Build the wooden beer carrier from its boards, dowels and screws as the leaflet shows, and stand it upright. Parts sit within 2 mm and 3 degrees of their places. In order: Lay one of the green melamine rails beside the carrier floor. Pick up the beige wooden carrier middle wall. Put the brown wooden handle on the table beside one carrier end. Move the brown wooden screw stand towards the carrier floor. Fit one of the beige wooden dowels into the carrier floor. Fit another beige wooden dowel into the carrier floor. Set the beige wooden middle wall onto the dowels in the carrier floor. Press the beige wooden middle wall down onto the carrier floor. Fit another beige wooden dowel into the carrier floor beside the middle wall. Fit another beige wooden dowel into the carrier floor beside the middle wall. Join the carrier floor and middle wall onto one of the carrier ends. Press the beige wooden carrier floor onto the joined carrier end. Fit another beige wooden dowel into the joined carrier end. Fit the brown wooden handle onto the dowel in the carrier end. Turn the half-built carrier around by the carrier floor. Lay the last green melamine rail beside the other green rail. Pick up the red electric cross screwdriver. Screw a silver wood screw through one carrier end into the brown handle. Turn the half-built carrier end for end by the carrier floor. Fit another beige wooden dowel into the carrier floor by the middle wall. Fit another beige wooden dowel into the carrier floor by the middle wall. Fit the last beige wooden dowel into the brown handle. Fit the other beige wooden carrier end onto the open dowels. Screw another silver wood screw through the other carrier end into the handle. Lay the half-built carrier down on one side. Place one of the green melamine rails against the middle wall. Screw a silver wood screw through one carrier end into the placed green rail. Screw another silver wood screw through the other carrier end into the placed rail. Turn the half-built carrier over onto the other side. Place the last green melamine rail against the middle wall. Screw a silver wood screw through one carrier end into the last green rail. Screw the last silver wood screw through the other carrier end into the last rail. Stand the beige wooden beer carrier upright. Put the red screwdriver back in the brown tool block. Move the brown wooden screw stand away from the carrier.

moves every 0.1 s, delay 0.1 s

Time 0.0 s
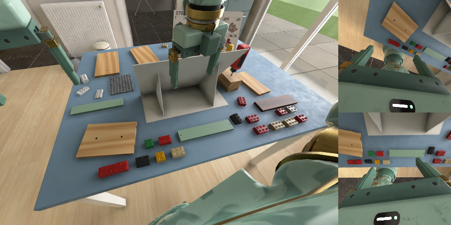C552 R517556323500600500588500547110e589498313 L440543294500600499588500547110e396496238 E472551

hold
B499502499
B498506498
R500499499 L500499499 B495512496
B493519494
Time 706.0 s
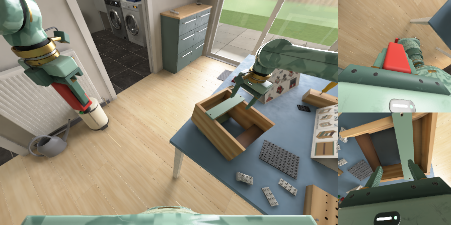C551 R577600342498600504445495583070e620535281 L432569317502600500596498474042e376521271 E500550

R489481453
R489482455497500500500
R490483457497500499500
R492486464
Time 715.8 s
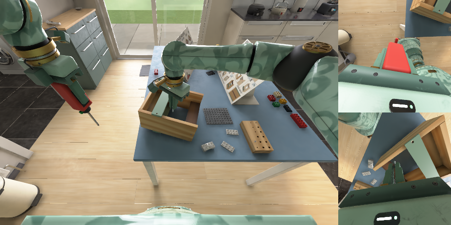C551 R502601340500600499424501565006e569536307 L432569317502600500596498474042e376521271 E500550

R455502510501490501500
R471513506501493501500
R489520503
R499516502
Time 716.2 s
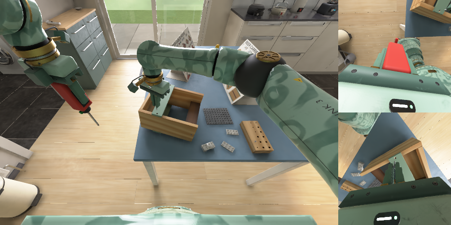C551 R486605344500600499416501555006e548542306 L432569317502600500596498474042e376521271 E500550

hold
hold
hold
R501501499501500501500
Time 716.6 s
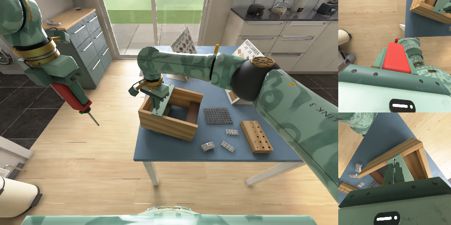C551 R486607344500600499417500555006e548543306 L432569317502600500596498474042e376521271 E500550

R502503498501500503500
R502504498501500504500
R502504499501500504500
R501504499
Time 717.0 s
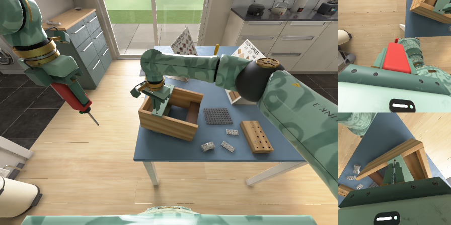C551 R486608344495600501417495555006e552544307 L432569317502600500596498474042e376521271 E500550

R500505499e501499500
R500505499e499499500
R500504500
hold
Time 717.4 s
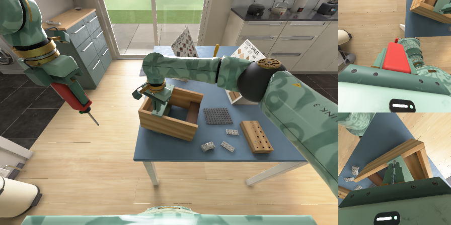C551 R486610343494600501417495555006e552544307 L432569317502600500596498474042e376521271 E500550

hold
hold
R500502499
R500504499
R500505499
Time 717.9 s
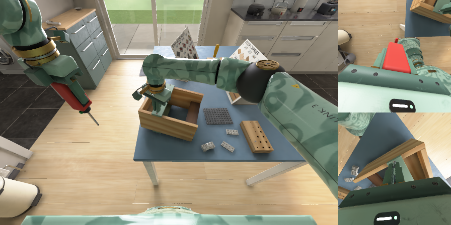C551 R486612344494600501417495555006e551545307 L432569317502600500596498474042e376521271 E500550

R500503500
hold
hold
hold
R501502499501500500516
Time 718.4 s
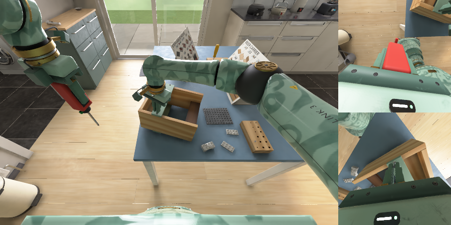C551 R486612344494600501417495555006e551546307 L432569317502600500596498474042e376521271 E500550

hold
R500501500500500500500
R500499500
R501492499
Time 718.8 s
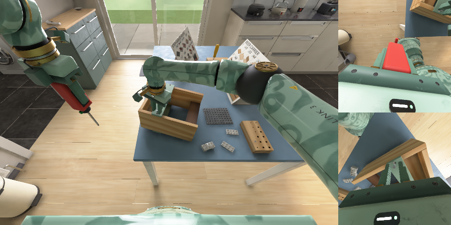C551 R486613344494600502417494555022e552546307 L432569317502600500596498474042e376521271 E500550

R503480498
R514477497500498500500
R532485494500496499500
R547496493500494499500
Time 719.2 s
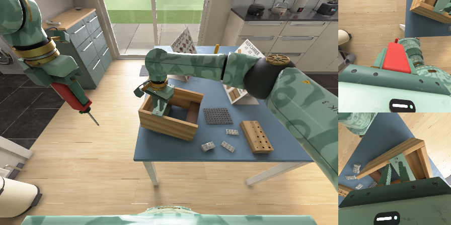C551 R490606343494600502416494553022e555542307 L432569317502600500596498474042e376521271 E500550

R554506492500493499500
R555512491499492499500
R555513490499492499500
R555513490499493499500e549504486
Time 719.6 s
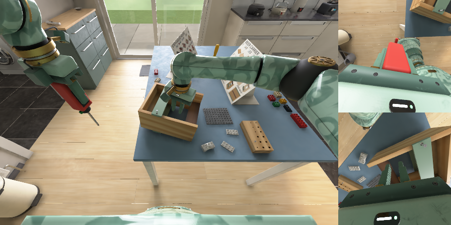C551 R515609339495600502410495543022e581544305 L432569317502600500596498474042e376521271 E500550

R556513490499493498500
R556513490499492498500
R555513491500492499500
R555513491500493499500
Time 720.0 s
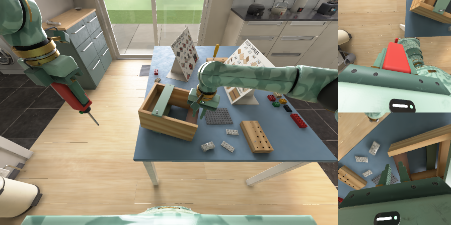C551 R538614336496600501406496533022e600546297 L432569317502600500596498474042e376521271 E500550

R555513490499493499500
R554512490499492499500
R554512491500492499500
R554512491500493498500
